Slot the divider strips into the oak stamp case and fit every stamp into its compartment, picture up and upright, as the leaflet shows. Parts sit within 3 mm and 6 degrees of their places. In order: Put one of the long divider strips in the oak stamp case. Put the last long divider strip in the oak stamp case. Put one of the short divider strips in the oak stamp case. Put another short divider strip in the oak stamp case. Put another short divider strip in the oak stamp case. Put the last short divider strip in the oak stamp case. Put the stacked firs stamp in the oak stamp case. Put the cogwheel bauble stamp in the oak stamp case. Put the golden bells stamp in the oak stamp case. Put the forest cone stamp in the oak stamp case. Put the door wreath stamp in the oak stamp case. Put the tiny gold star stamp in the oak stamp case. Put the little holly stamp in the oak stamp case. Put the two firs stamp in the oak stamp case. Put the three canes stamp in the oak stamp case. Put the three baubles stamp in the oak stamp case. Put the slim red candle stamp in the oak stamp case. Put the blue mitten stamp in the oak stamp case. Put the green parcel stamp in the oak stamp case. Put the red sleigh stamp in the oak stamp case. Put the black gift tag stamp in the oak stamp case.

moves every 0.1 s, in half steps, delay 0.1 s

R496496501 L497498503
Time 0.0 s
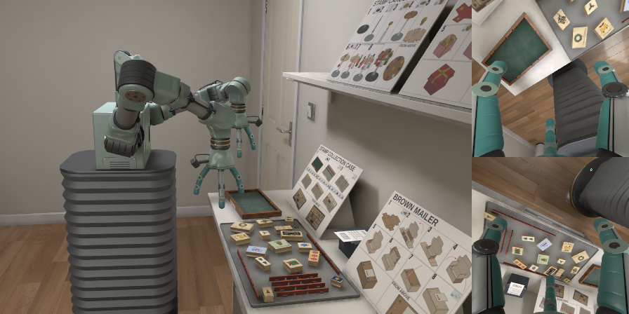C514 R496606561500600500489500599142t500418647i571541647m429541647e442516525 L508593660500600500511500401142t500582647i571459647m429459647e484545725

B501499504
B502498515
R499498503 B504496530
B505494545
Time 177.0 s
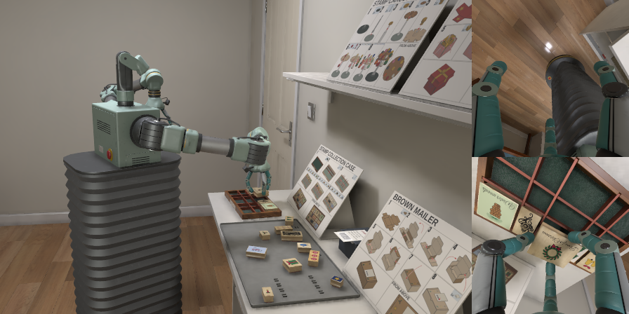C514 R536649700507600496472506596062t500463646i535520647m466520646e524588632 L407592767500600499600500493142t500582647i571459647m429459647e346558793

R503512497497500518500m508498498
R501512497498500513500
R499510498
R499510498
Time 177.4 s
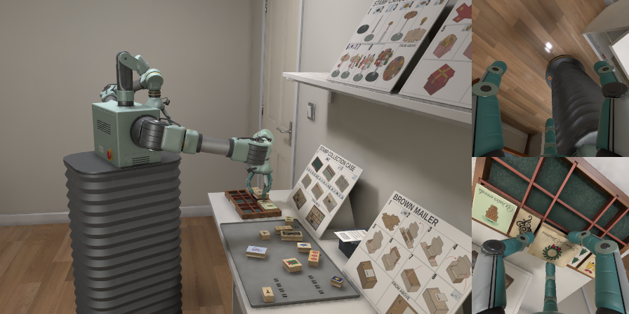C514 R536651700498600494472505596062t500463646i534520646m466520646e523589634 L407593767500600499600500493142t500582647i571459647m429459647e346558793

R499510498
R499510498m508498499
R499510498
R500506500
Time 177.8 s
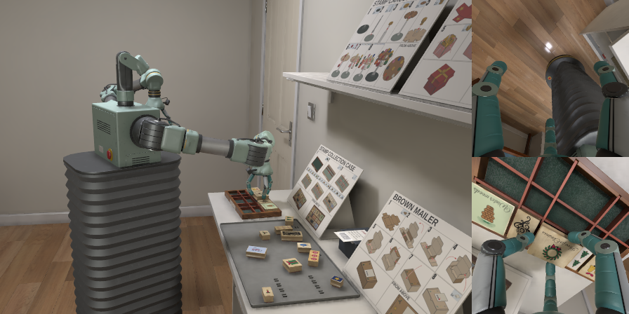C514 R536653700497600494472505596062t500463646i534521646m466520646e523590634 L407592767500600499600500493142t500582647i571459647m429459647e346558793

R501504502m509498498
hold
hold
hold
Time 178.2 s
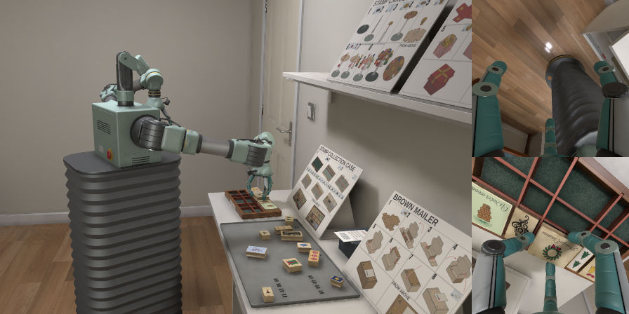C514 R536654701497600494472505596062t500463646i534521646m466520646e523591635 L407593767500600499600500493142t500582647i571459647m429459647e346558793

Ri493498499m507499499
R499498498t500501500i497499500m503499500
Rt500499500i501500500m499500500
Rt500498500i501501500m499501500
R499494496t500497500i502502500m498502500
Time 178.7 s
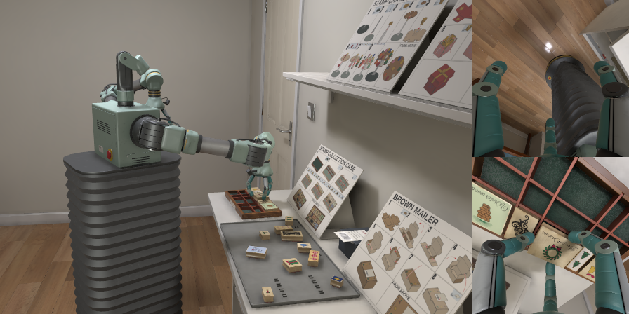C514 R536654701497600494472505596064t500462646i535521647m465520647e523591635 L407592767500600499600500493142t500582647i571459647m429459647e346558793

R499490496t500495500i503502500m497502500
Rt500493500i505502500m495502500
Rt500494500i503501500m497502500
Rm498501500
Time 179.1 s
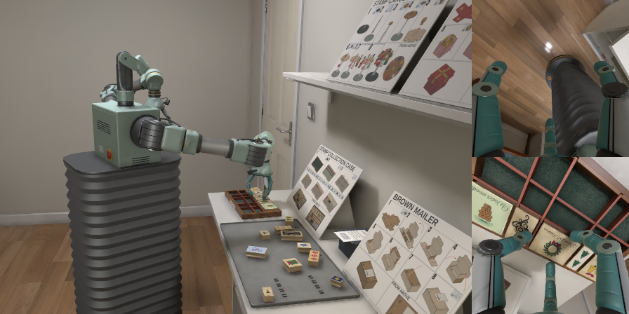C514 R536653701497600494472505596072t500457646i538523647m462522647e523590635 L407593767500600499600500493142t500582647i571459647m429459647e346558793

Ri501500500
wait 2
R501482497
R499462498
R500428494
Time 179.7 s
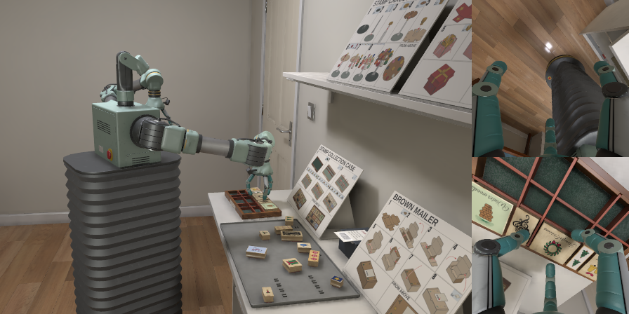C514 R536653701497600494472505596077t500454646i540523647m460523647e523590635 L407593767500600499600500493142t500582647i571459647m429459647e346558793

R497400486
R498378461500502500500
R494370430500504500500
R493390391500506500500
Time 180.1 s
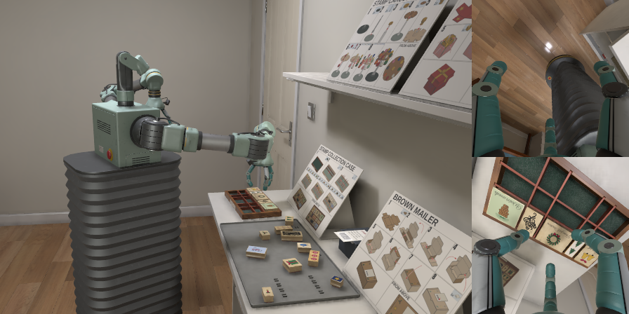C514 R536640699497600494472505596077t500454646i540523647m460523647e525582633 L407593767500600499600500493142t500582647i571459647m429459647e346558793

R491422358500508500500
R491458334500510500500
R490480324500510500500
R491492322500512500500
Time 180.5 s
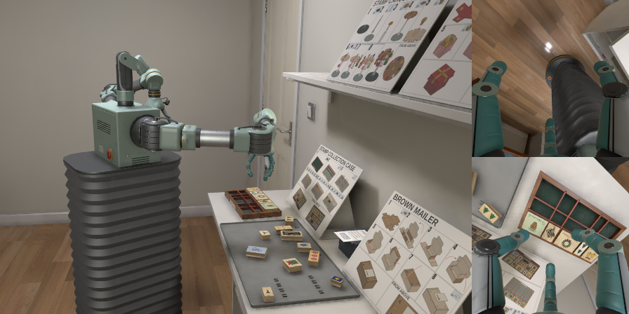C514 R535625680498600495476505597077t500454646i540523647m460523647e526574613 L407592767500600499600500493142t500582647i571459647m429459647e346558793

R489496320502512499500
R489498320502514499500
R489498320502514499500
R490498322500516500500
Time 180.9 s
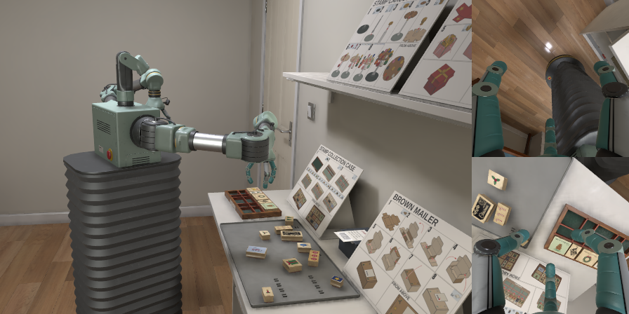C514 R534625652498600496482503598077t500454646i540523647m460523647e520574585 L407592767500600499600500493142t500582647i571459647m429459647e346558793

R490498322500516500500
R490498322502516499500
R488498323501516497500
R488498323501516497500
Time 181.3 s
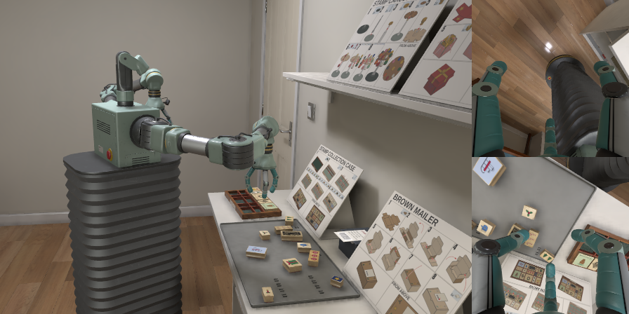C514 R533625624498600497491503600077t500454646i540523647m460523647e506572561 L407592767500600499600500493142t500582647i571459647m429459647e346558793

R488498323501514497500
R490498322502514499500
R489496320502514499500
R489496320500514500500
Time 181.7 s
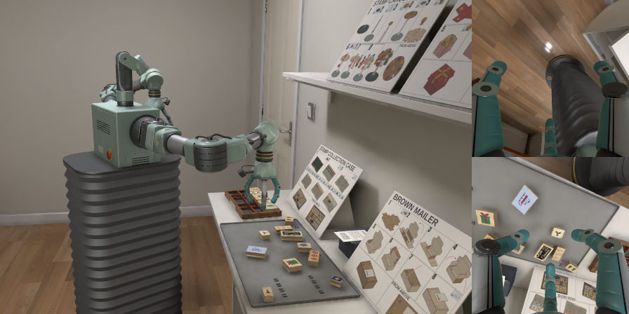C514 R531625596499600499499501600077t500454646i540523647m460523647e486569542 L407592767500600499600500493142t500582647i571459647m429459647e346558793

R488496323499512498500e394482449
R489496333499512498500e409488461
R489498346501510497500e427492471
R491498366e441492480
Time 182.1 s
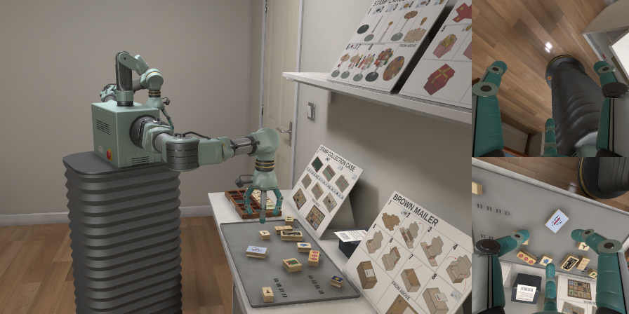C514 R530625568499600500506500600077t500454646i540523647m460523647e469566533 L407592767500600499600500493142t500582647i571459647m429459647e346558793

R492498387499506498500
R493498414
R495496441
R495496466
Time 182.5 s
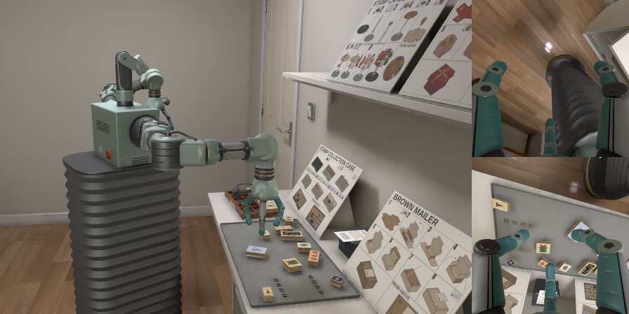C514 R529625548500600500510500600077t500454646i540523647m460523647e461565530 L407592767500600499600500493142t500582647i571459647m429459647e346558793

hold
hold
hold
hold
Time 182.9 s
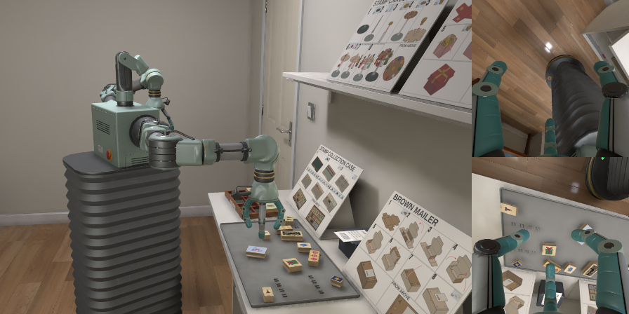C514 R528625544500600500510500599077t500454646i540523647m460523647e459564530 L407592767500600499600500493142t500582647i571459647m429459647e347558793

hold
hold
hold
R496496501
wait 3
B499496503
B494485511
B489470522
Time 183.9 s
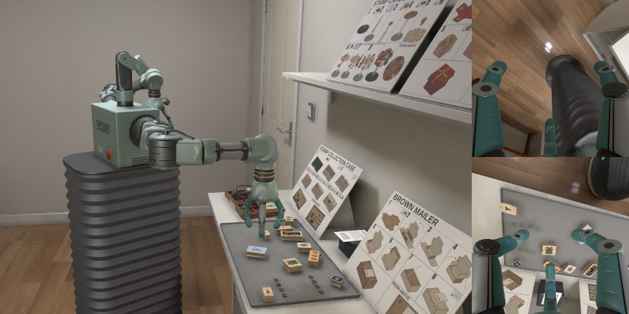C514 R529624544500600499510501600077t500454646i540523647m460523647e459564530 L407593767500600499600500493142t500582647i571459647m429459647e346558792

R501504491 B484457532
B481449538
B480447539
B482451536
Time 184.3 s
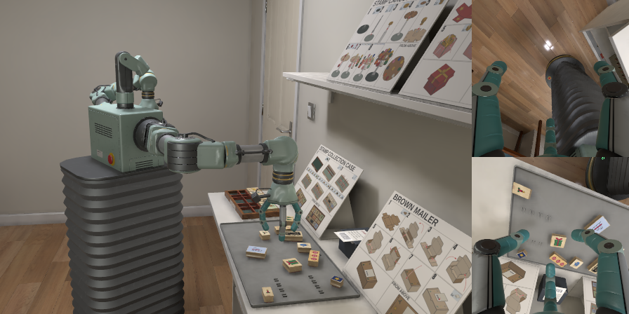C514 R544625538500600500501500600077t500454646i540523647m460523647e474564520 L402592748500600500600500502142t500582647i571459647m429459647e341558772

B486461529
B492475519
hold
hold
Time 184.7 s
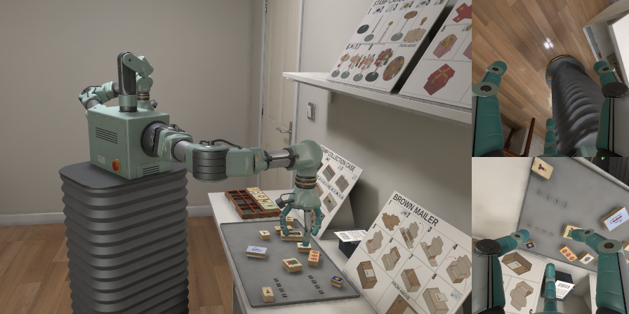C514 R557625534500600500493500600077t500454646i540523647m460523647e491564510 L400592733500600500600500510142t500582647i571459647m429459647e335558750

hold
hold
hold
hold
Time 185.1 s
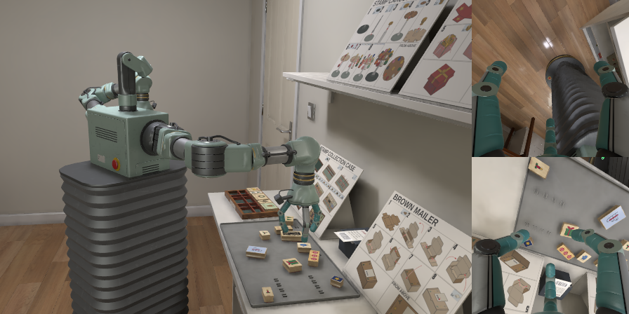C514 R556624537500600499493501600077t500454646i540523647m460523647e491564510 L399593736501600499600500510142t500582647i571459647m429459647e335558750

hold
hold
hold
hold
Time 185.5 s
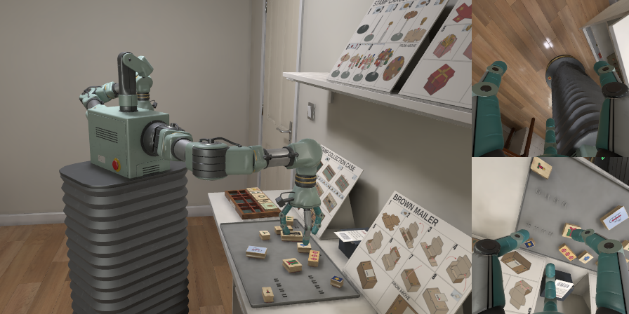C514 R557625535500600500493500600077t500454646i540523647m460523647e491564510 L400592735500600500600500509142t500582647i571459647m429459647e336558750

hold
hold
R511498496500502500500t500502500i498499500m502499500
R527500493500504500500t500511500i490495500m509494500
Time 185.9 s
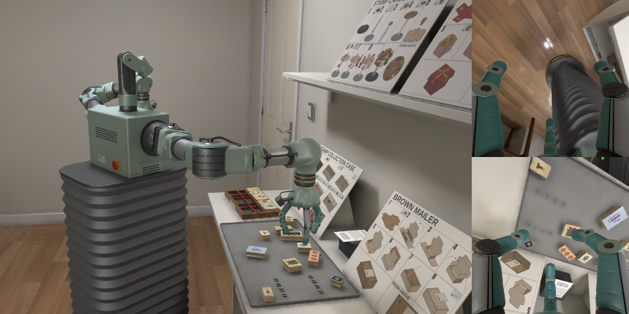C514 R557625536500600500493500600077t500454646i540523647m460523647e491564510 L400592735500600500600500510142t500582647i571459647m429459647e336558750

R556508490500510500500t500512500i489494500m510494500
R578522487500514500500t500512500i489494500m510494500
R598548484500520500500t500502500i498499500m502499500
R606572482500522500500t500504499i494496498m506496498
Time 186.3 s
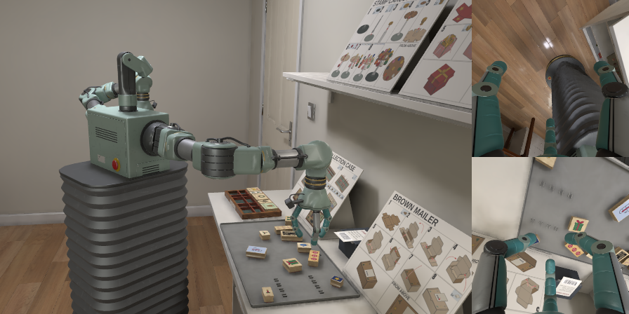C514 R566627534500600500499500600052t500467646i529517647m470517647e497565513 L400592735500600500600500510142t500582647i571459647m429459647e336558750

R595592481500520500500t500503500i497498500m503498500
R577600483499514498500t500504500i496497500m504498500
R551596489499508498500t500501501i500500501m500500501
R529586492t500503499i496497499m505498499
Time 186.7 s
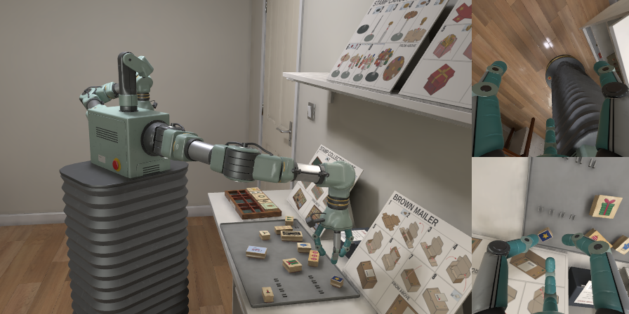C514 R581642531499600501509500600044t500470646i526515647m474515646e511569522 L400592735500600500600500509142t500582647i571459647m429459647e336558750

R513566496t500502500i499499500m502499500
R503548497499502498500t500503499i496498499m504498499
R500526500t500500501i500501501m500500501
Ri501501500
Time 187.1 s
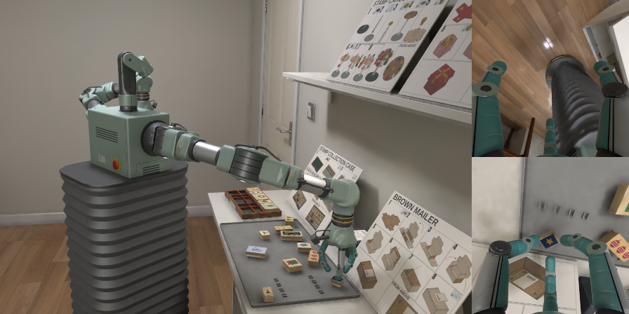C514 R584653531499600500510500600038t500472646i523513646m477514646e517572527 L400592735500600500600500510142t500582647i571459647m429459647e336558750

R498502501
Ri501500500
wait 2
R497500499499500498500
R499506498
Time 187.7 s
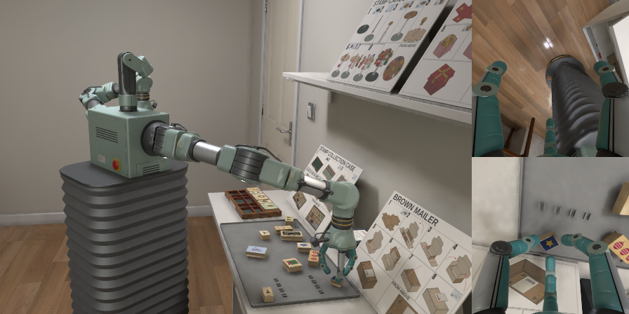C514 R584654531500600500510500599041t500472647i525514647m476514647e517572528 L400592735500600500600500510142t500582647i571459647m429459647e336558750

R499512496
R499514498
R497514499
R497512499
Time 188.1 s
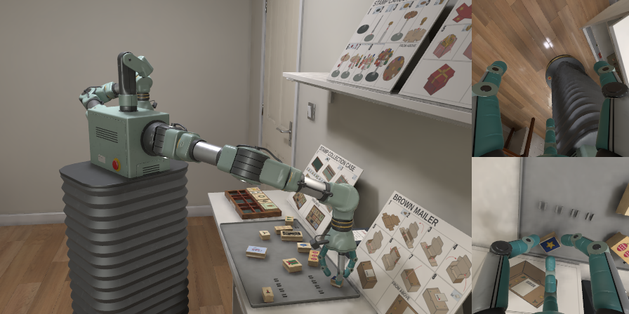C514 R584656530500600500510500599041t500472647i525514647m476514647e517573528 L400592735500600500600500510142t500582647i571459647m429459647e336558750

R497508499
hold
hold
hold
